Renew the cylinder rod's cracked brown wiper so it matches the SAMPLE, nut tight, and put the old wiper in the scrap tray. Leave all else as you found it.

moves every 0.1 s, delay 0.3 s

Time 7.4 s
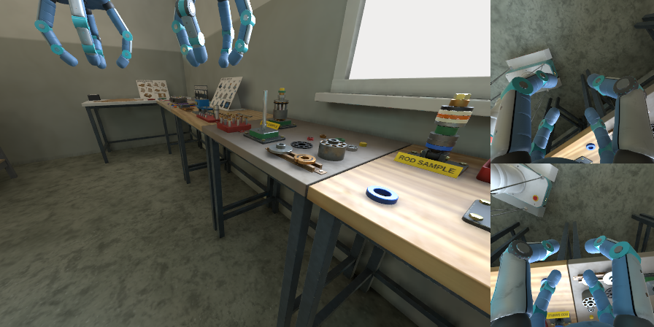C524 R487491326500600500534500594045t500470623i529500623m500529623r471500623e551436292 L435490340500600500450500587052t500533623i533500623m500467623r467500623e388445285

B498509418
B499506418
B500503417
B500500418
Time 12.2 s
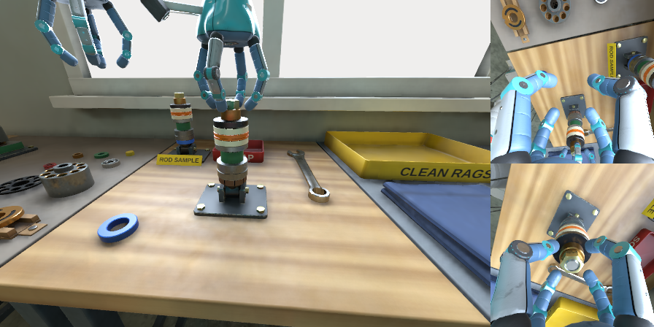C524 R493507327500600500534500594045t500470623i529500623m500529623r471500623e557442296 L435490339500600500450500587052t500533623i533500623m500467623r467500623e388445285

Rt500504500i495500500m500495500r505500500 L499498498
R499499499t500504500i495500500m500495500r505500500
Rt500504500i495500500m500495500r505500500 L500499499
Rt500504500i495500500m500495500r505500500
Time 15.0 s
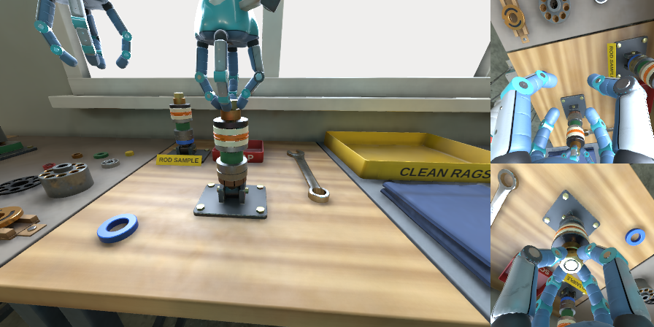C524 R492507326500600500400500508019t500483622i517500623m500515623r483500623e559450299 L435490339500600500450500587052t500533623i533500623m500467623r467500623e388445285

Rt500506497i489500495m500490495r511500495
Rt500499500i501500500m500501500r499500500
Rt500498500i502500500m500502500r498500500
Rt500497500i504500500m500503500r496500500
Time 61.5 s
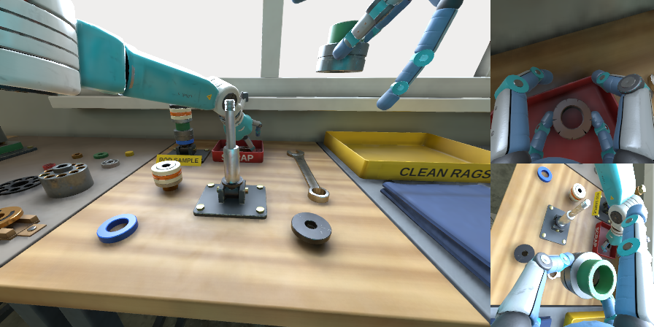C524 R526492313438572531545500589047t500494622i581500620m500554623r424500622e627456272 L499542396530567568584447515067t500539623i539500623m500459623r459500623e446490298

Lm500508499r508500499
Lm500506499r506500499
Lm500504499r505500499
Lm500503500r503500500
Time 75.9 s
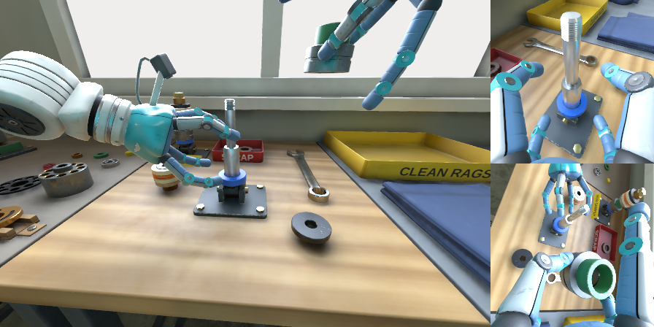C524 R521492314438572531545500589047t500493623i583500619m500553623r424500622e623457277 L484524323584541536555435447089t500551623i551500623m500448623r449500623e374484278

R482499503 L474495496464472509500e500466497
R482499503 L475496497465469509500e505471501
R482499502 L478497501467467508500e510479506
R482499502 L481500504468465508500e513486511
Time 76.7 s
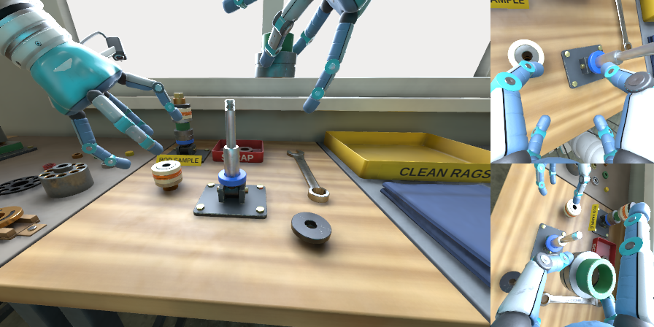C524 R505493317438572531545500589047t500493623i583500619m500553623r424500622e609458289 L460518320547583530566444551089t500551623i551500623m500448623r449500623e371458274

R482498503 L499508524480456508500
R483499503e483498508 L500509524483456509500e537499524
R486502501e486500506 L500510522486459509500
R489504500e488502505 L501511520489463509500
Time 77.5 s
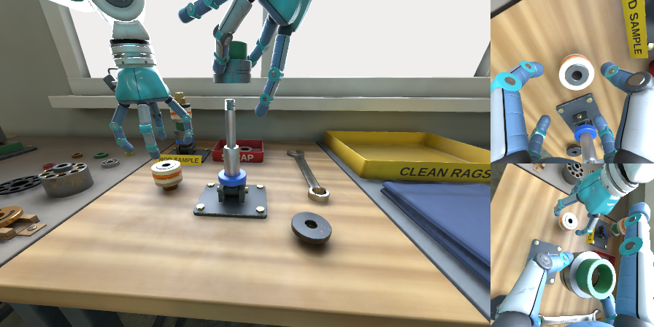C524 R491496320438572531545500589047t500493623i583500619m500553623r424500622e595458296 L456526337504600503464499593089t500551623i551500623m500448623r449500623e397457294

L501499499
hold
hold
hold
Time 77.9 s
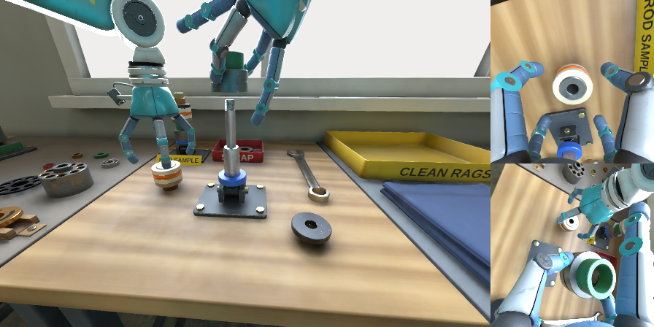C524 R490498320438572531545500589047t500493623i583500619m500553623r424500622e595460296 L456532339499600500452500588089t500551623i551500623m500448623r449500623e401460296

hold
L500497498
hold
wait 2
R500505500 L500501500
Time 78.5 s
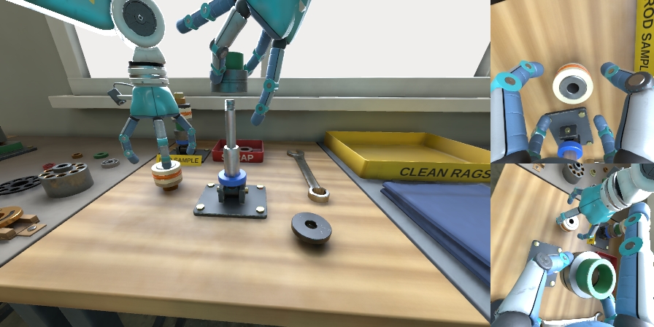C524 R490498320438572531545500589047t500493623i583500619m500553623r424500622e595460296 L456532338500600500453499588089t500551623i551500623m500448623r449500623e401460296

R500515500 L500503500
R501525500 L500507499
R500532499 L500508499
R500535499 L499510499
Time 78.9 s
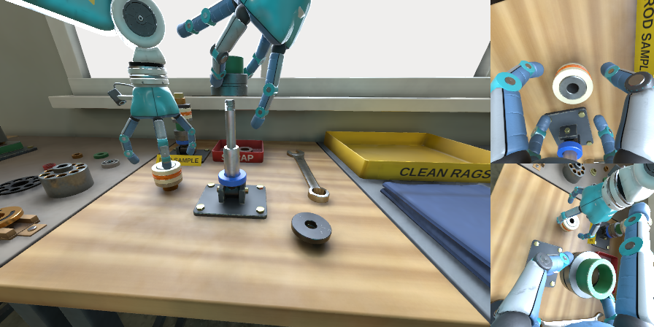C524 R490500320438572531545500589047t500493623i583500619m500553623r424500622e595460297 L456533339500600500453499588089t500551623i551500623m500448623r449500623e401460296

R500532499e500521501 L499510499
R501522499e500513500 L500510499
R501511499 L500510499
R500504498 L500510499
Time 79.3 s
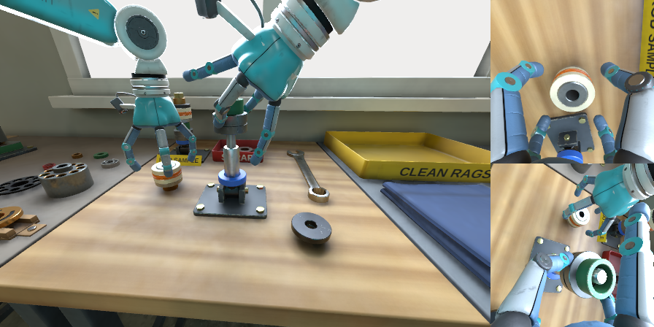C524 R490515321438572531545500589047t500493623i583500619m500553623r424500622e595470297 L456537339500600500453500588089t500551623i551500623m500448623r449500623e401462296

R500502498 L500510499
R500504499 L500508499500500499500
R500509499 L500506499
R500518499 L500504499
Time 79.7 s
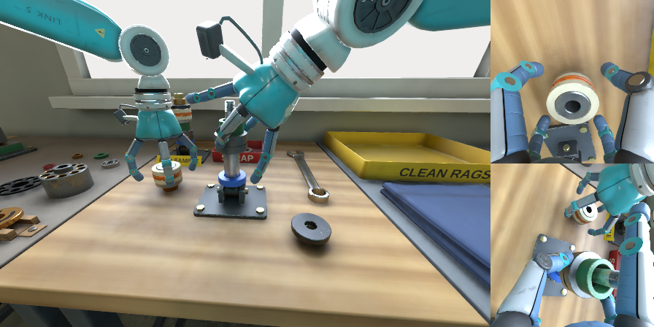C524 R490521320438572531545500589047t500493623i583500619m500553623r424500622e595475297 L456543339500600500453500588089t500551623i551500623m500448623r449500623e401465297

R501525499 L500504499
R501522499t500531474m500443476 L500503499
R500514499e497509500 L500502499
R500506499
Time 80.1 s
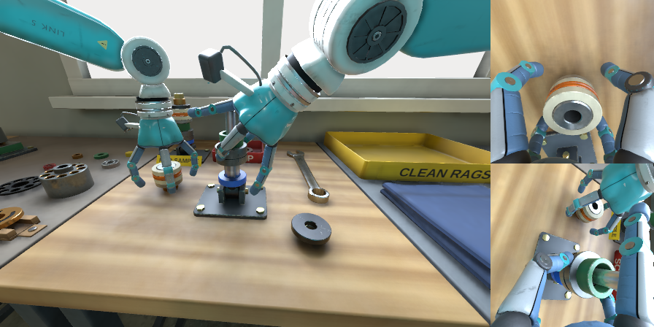C524 R490528321438572531545500589047t500493623i583500619m500553623r424500622e594479297 L456546339500600500453500588089t500551623i551500623m500448623r449500623e402467297

L500499499
hold
hold
R500501499t500523483i501500499m500446480
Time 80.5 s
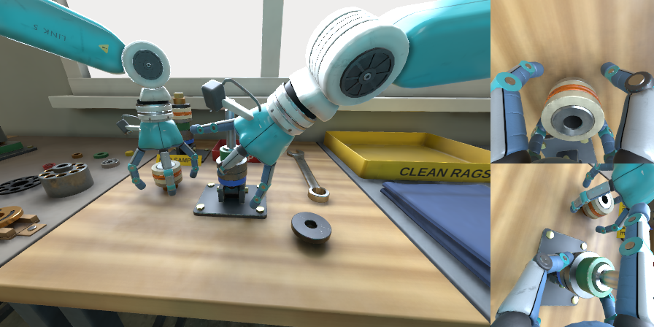C524 R490533321438572531545500589047t500493623i583500619m500553623r424500622e594483297 L456547339500600500453500588089t500551623i551500623m500448623r449500623e402468297

Rt500509495i498500501m500464496r501500501
Rt500477506i495500502m500489504r502500501
Rt500445503i493500503m500508503r503500501
Rt500441499i495500501m500518500
Rt500459495i498500500
Rt500481495i501500498m500514497
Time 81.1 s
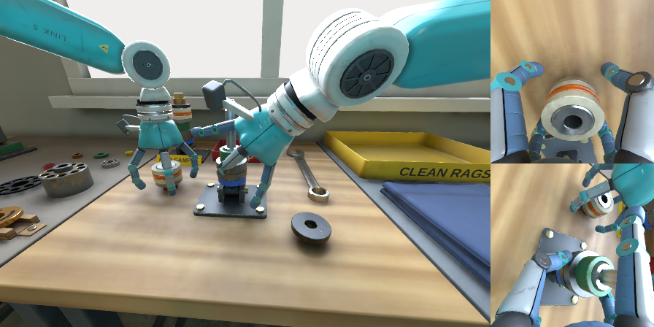C524 R491533321438572532545499589050t500488625i579500621m500552624r425500622e594483297 L456547339500600500453500588089t500551623i551500623m500448623r449500623e402468297

Ri503500498m500507498
R500498499i504500497
Ri504500497 Lt500495500i495500500m500505500r505500500
Ri504500497
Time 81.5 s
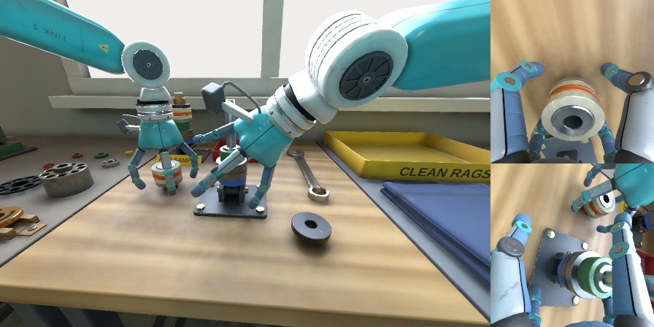C524 R490534321438572531545500589125t500430624i570500626m500569624r427500623e594483297 L456547339500600500453500588089t500551623i551500623m500448623r449500623e402468297

Ri504500497 Li495500500r505500500
Ri504500497 Lt500498500i495500500m500505500r505500500
Ri504500497 Lt500498500i495500500m500505500r505500500
Ri504500497 Lt500497500i495500500m500505500r505500500
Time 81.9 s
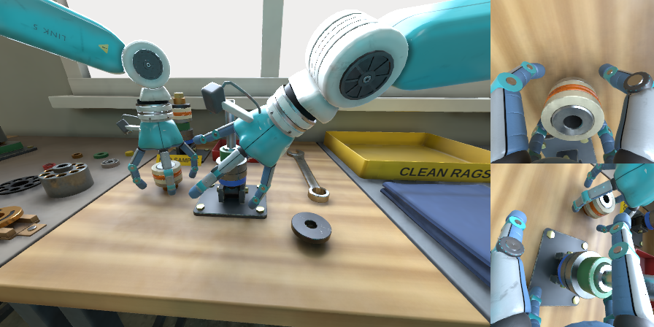C524 R490534320438572531545500589126t500427623i569500626m500572623r427500623e594483297 L456547339500600500453500588083t500548623i549500623m500451623r452500623e402468297

Ri504500497 Lt500495500i495500500m500505500r505500500
Ri504500497 Lt500495500i495500500m500505500r505500500
Ri505500497 Lt500495500i495500500m500505500r505500500
Ri505500497 Lt500495500i495500500m500505500r505500500
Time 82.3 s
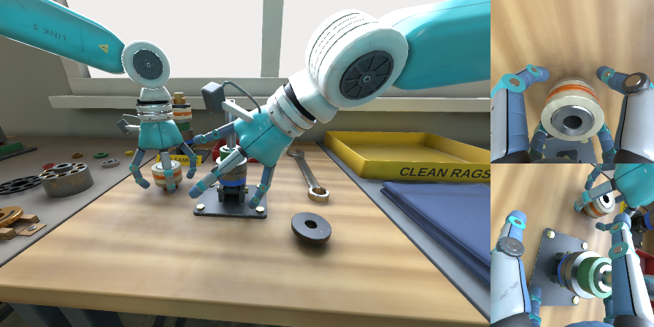C524 R490534321438572531545500589126t500427623i569500626m500572623r427500623e594483297 L456547339500600500453500588075t500545623i543500623m500456623r457500623e402468297

Ri505500497 Lt500495500i495500500m500505500r505500500
Ri504500497 Lt500495500i495500500m500505500r505500500
Ri504500497 Lt500495500i495500500m500505500r505500500
Ri504500497 Lt500495500i495500500m500505500r505500500
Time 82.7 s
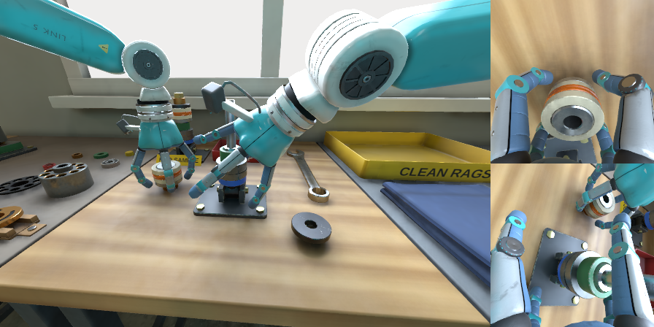C524 R490534321438572531545500589126t500427623i569500626m500572623r427500623e594483297 L456547339500600500453500588064t500539623i538500623m500462623r463500623e402468297

Ri504500497 Lt500495500i498500500m500505500r501500500
Ri504500497 Lt500493498i489500497m500511497r511500497
Ri505500497 Lt500477491i468500485m500532485r533500485
Ri505500497 Lt500465479i453500467m500547467r547500467
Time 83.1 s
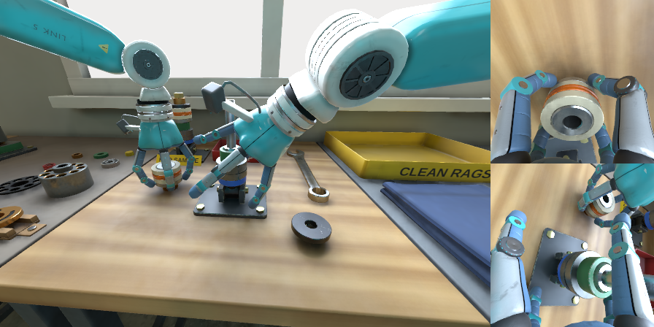C524 R490534321438572531545500589126t500427623i569500626m500572623r427500623e594483297 L456547339500600500453500588052t500533624i533500624m500467624r467500624e402468297

R503494498i505500497 L500494500t500462475i451500461m500549460r550500460
R509485495i504500497 L500486500m500549461r549500461
R515476492i504500497 L501473500t500463477
R519470489i504500497 L501461499i452500463
R522468488501499498500i504500497 L500454499
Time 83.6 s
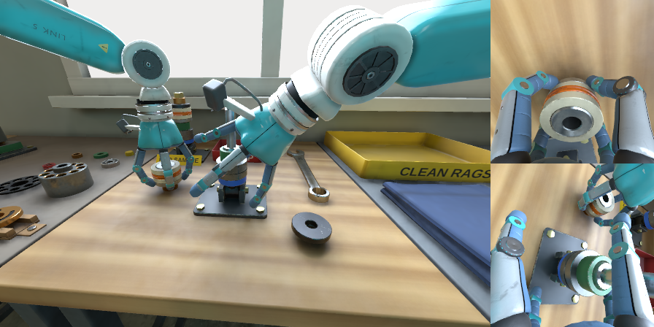C524 R491532320438572531545500589126t500427623i569500626m500572623r427500623e595483297 L456546339500600500453500588048t500531622i531500622m500469623r469500622e402468297

R525468489503497495500i504500497e520467490 L500452499
R528476491506490489500i505500497e518463489 L500453499
R532488495511481479500i505500497e513462489 L500453499
R534498499514472473500i505500497e506465491 L504452498
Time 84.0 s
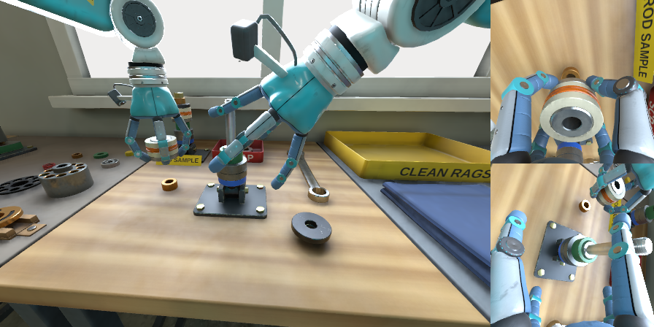C524 R500520316439573532544498590126t500427623i569500626m500572623r427500623e603474294 L456530339500600500453500588048t500531622i531500622m500469623r469500622e400461296

R534504499513467470500i504500497e502471493 L509455495
R530504498511464471500i504500497e499479496 L518458494
R525508496508461472500i504500497 L526467490
R517510494505460475500i504500497 L534475487
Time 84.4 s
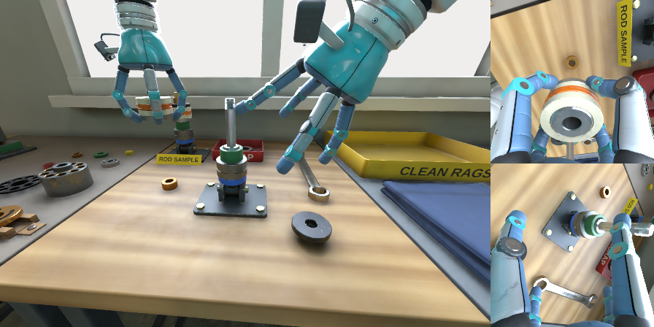C524 R514516315454585528509473596126t500427623i569500626m500572623r427500623e608459290 L457511338500600500453500588048t500531622i531500622m500469623r469500622e400451293

R509511490503458477500i504500497 L538483485
R502513487501456480500i505500497 L540489485
R497515486499455482500i505500497e475501513 L541492485
R495517485497457485500i505500497e475504513 L539495485
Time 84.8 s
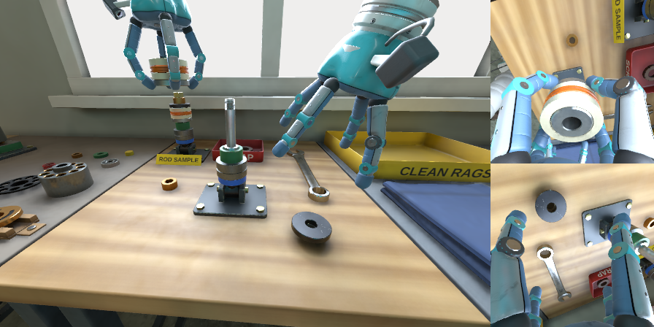C524 R524521313477596517445472579126t500427623i569500626m500572623r427500623e606452289 L469498334500600500453500588048t500531622i531500622m500469623r469500622e407444294

R494518486496460488500i504500497e477508512 L534498486
R495521488495468491500i504500497 L525504490
R497522493497481495500i504500497 L514510494
R499518497499491498500i504500497 L505510497
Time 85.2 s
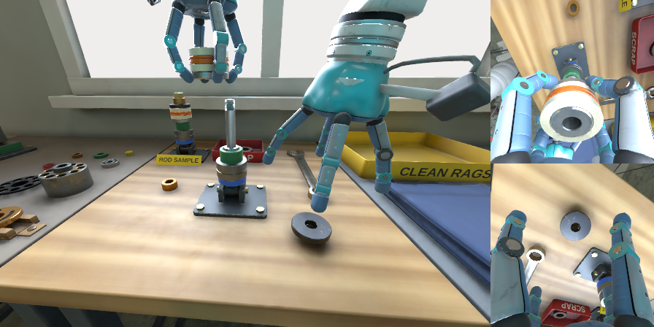C524 R524528307494600505404493528126t500427623i569500626m500572623r427500623e596453294 L486497328500600500453500588048t500531622i531500622m500469623r469500622e420442296

R500508498i504500497 L501504498500500500500
Ri505500497
Ri505500497
Ri505500497
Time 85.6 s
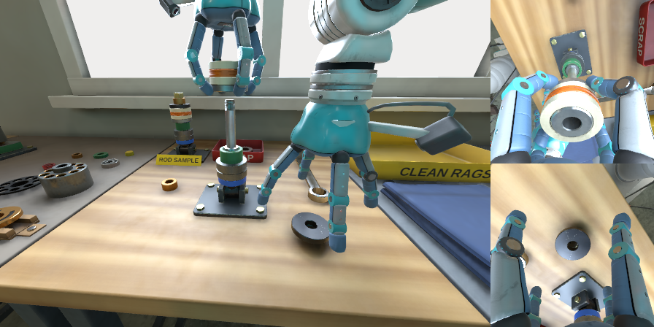C524 R523537304500600500400500502126t500427623i569500626m500572623r427500623e590458298 L492501326500600500453500588048t500531622i531500622m500469623r469500622e425444297

R500500499t500509500i495500497m500491500r508500500 L500500500
R500503499t500512500i492500497m500488500r512500500 L499504499
R500507499t500511499i492500497m500489500r511500500 L499509499
R500511499t500508499i495500497m500489499r510500499 L499511499
R500513499t500506500i491500499m500490500r511500500 L500516499
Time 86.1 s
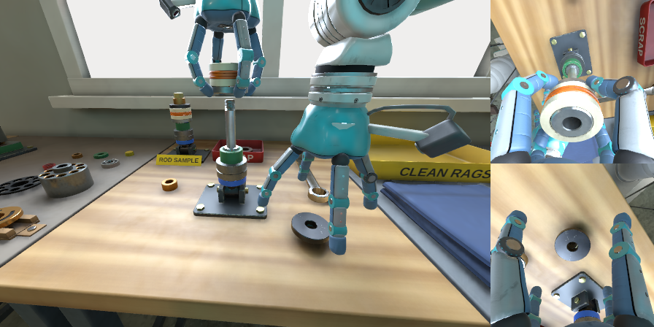C524 R523537304500600500400500503126t500429624i569500626m500570623r429500623e590459298 L492502326500600500453500588048t500531622i531500622m500469623r469500622e425444297

R500513499t500505500i491500500m500496500r504500500 L500524499
R500511499t500506500i495500500m500496500r505500500 L499529499
R500508500t500501500i494500500m500493500r507500500 L499529499
R500505499t500514500i473500497m500471496r529500496 L499524499
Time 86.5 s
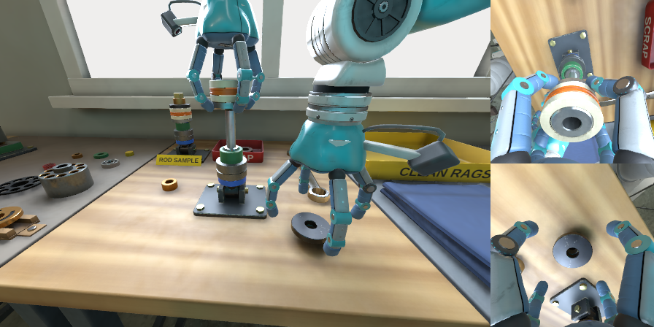C524 R523542304500600500400500503099t500442623i557500623m500555623r444500623e590462299 L492508327500600500453500588048t500531622i531500622m500469623r469500622e425447298

R500504499t500502500i499500500m500499500r501500500 L499515499
R500503499t500501500 L500507499
L500502499
hold
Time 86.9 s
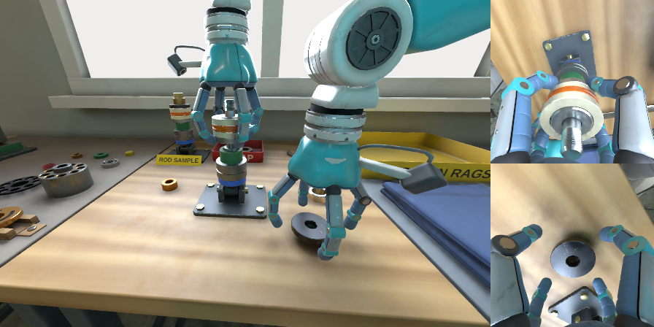C524 R523546304500600500400500503082t500449624i545500623m500544623r455500623e589465299 L492521326500600500453500588048t500530622i531500622m500469623r469500622e425454300

hold
hold
Rt500505500i495500500m500495500r505500500 L499500499t500479491i470499486m500531486r530499486
Ri495500500r505500500 Lt500501500i499500500m500501500r501500500
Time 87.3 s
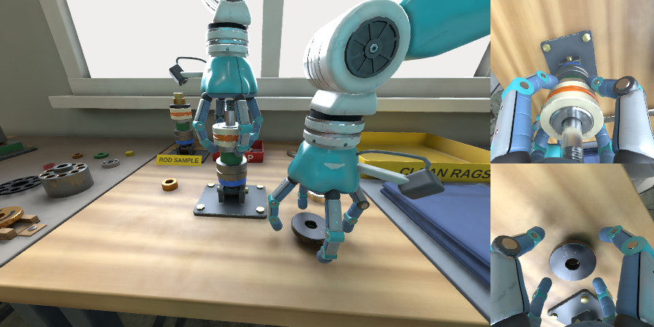C524 R523548304500600500400500503086t500450624i550500623m500550623r450500623e589466299 L492523327500600500453500588048t500531622i531500622m500469622r469500622e425455300

Rm500495500r505500500 Lt500501500i501500500m500499500r499500500
Rt500504500i495500500m500495500r505500500 Lt500502500i502500500m500498500r498500500
Rt500504500i495500500m500495500r505500500 Lt500503500i503500500m500497500r498500500
Rt500504500i495500500m500495500r505500500 Lt500508500i508500500m500492500r493500500
Rt500505500i495500500m500495500r505500500 Lt500508500i509500500m500490500r490500500
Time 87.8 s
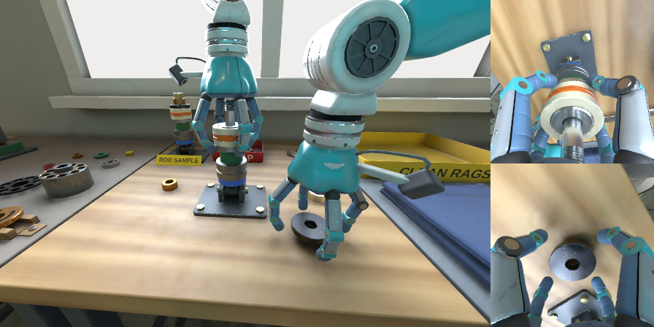C524 R523548304500600500400500503078t500454624i546500623m500546623r454500623e589466299 L492523326501600500453500588052t500533623i533500623m500467623r467500623e425455300

Rt500505500i495500500m500495500r505500500 Lm500493500r492500500
Rt500506500i495500500m500495500r505500500 L501498499m500497500r496500500
Rt500506500i495500500m500495500r505500500
Rt500506500i495500500m500495500r505500500
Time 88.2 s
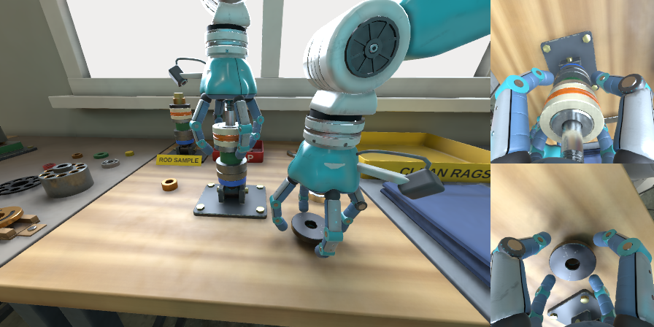C524 R523547304500600500400500503068t500459624i541500623m500540623r460500623e589466299 L491523326500600500453500588066t500539623i539500623m500460623r461500623e425455300

Rt500506500i495500500m500495500r505500500
Rt500506500i495500500m500495500r505500500
Rt500501500i498500500m500499500r502500500
Rt500511496i485500495m500484495r515500495
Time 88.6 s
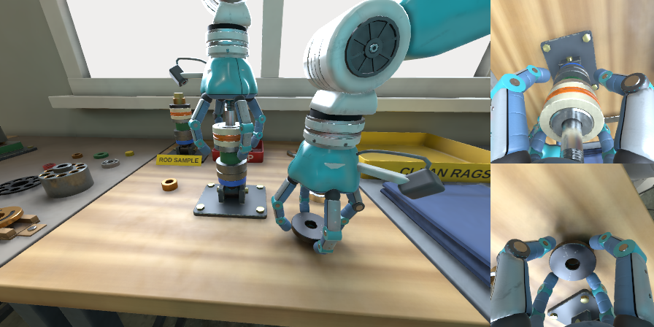C524 R523547304500600500400500503055t500466624i535500623m500535623r465500623e589466299 L492523326500600500453500588071t500542622i542500623m500457623r457500623e425455300

Rt500522490i471500487m500470487r529500487
Rt500529485i462500479m500461479r538500479
Rt500528486
R499493499 L500492499
R499485499t500527487 L500482499
R500474499i464500481e503483497 L499469499
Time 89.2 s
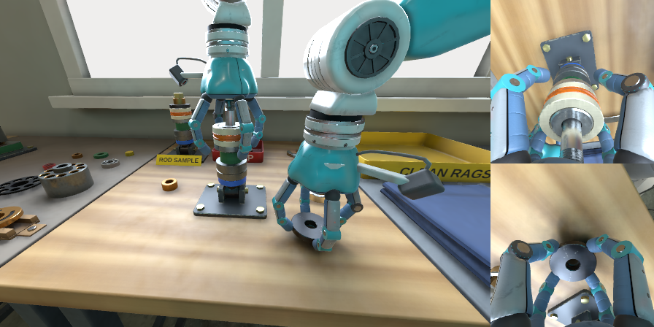C524 R523548304500600500400500503049t500470623i531500622m500533623r469500622e589466299 L492523326500600500453500588071t500542622i543500623m500457623r457500623e425455300

R500463499e505475495 L500457499
R500456499 L500452499e501474492
R500454499499500500500 L498452500
R500453499 L491463502
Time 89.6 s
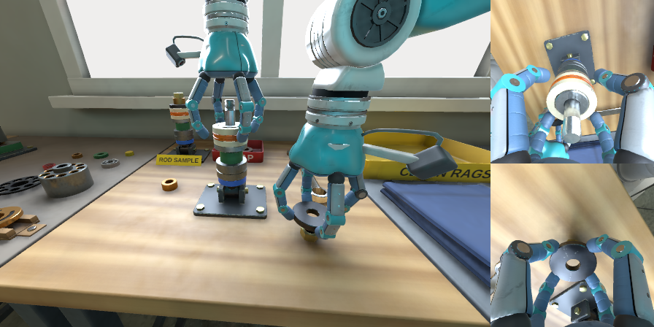C524 R523540304500600500400500503049t500470623i531500622m500533623r469500622e590462298 L491514326500600500453500588071t500542622i543500623m500457623r457500623e425451299

R500454500 L479482506
R497454502 L467497511
R493456504 L457508514
R486460509 L453513515
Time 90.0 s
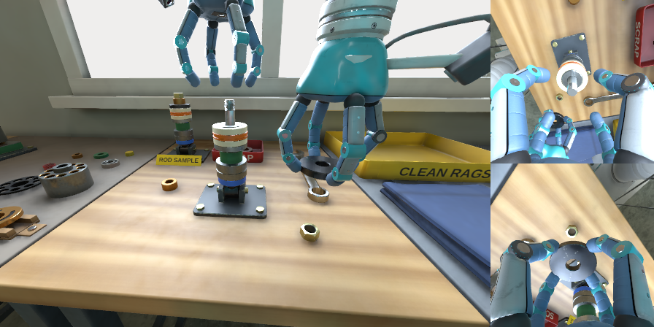C524 R523521304500600500400500503049t500470623i531500622m500533623r469500622e592451296 L489497327500600500453500588071t500542622i543500623m500457623r457500623e424442296

R478466514e477484501 L454517515
R471475519 L459523513
R467483523 L465531511
R465490525 L475538508
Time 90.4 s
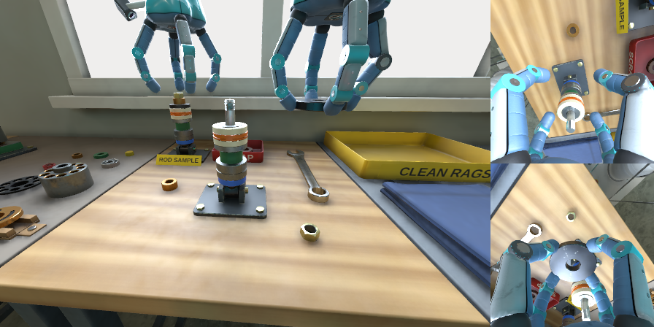C524 R519503308500600500400500503049t500470623i531500622m500533623r469500622e590443293 L470501334500600500453500588071t500542622i543500623m500457623r457500623e411444295

R465493525 L486542504
R467496523 L494544501
R471499520 L498544499
R479504515 L500540499
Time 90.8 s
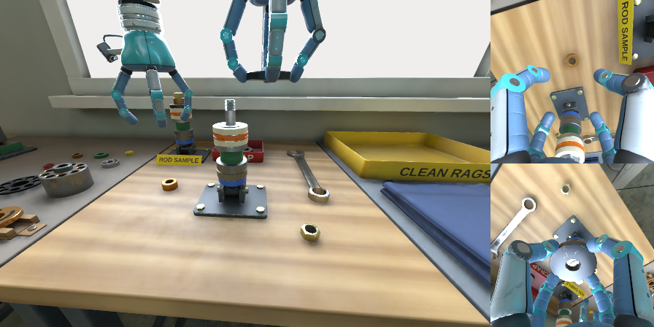C524 R504497318500600499400500503049t500470623i531500622m500533623r469500622e575441296 L457516338500600500453500588071t500542622i543500623m500457623r457500623e401451294

R488510508 L500532499
R496511503 L500520499
L501508499
R500499499i464501481r536501481
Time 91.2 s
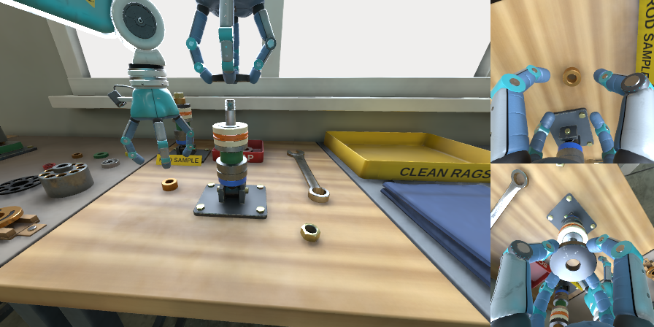C524 R493498326500600500400500503049t500470623i531500622m500533623r469500622e560444297 L456535338500600500453500588071t500542622i543500623m500457623r457500623e400461296

hold
Ri464501481r536501481
R501500499i464501481r536501481e500499500 L500500499t500496500i495500500m500505500r505500500
R501505499i464501481r536501481e501500500 L500505498
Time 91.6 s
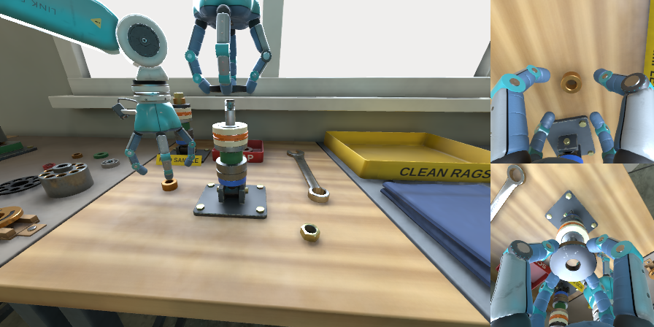C524 R492501327500600500400500503049t500470623i531500622m500533623r469500622e558446298 L456539338500600500453500588071t500542622i543500623m500457623r457500623e401464296

R501509499i464501481r536501481 L500510498t500496500m500505500r505500500
R500510499500501500500i464501481r536501481 L500515499t500500501i499500500m500502500r501500500
R500513499i464501481r536501481 L500516499t500492499i489500498m500512498r512500498
R500518499i464501481r536501481 L500513499t500498500i497500500m500502500r503500500
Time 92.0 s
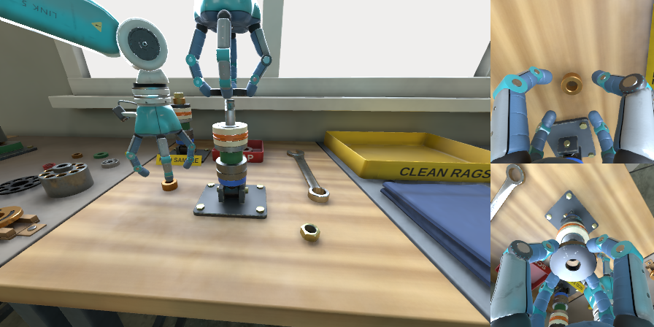C524 R492503327500600500400500503049t500470623i531500622m500533623r469500622e559446298 L456541338500600500453500588064t500539622i539500623m500461623r461500623e401465297

R500519499i464502481r536502481 L499509499t500491498i487500498m500513497r513500497
R500514499i464502481r536502481 L500507499t500502501i503500501m500497501r497500501
R500507499i464502481r536502481 L500504499m500496501
R500502499i464502481r536502481 L500501499
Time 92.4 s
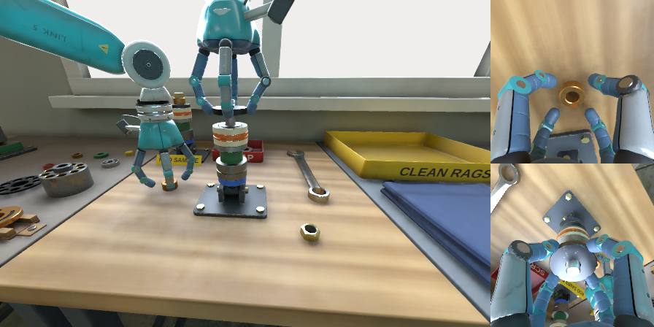C524 R493510327500600500400500503049t500470623i531500622m500533623r469500622e559450299 L456547338500600500453500588053t500534622i533500622m500467622r467500622e402468297

Ri464502481m500462479r536502481
Ri464502481r536502481
Ri464502481r536502481
R500499499t500514495i480501493m500479493r520501493 Lt500495500i496500500m500505500r505500500
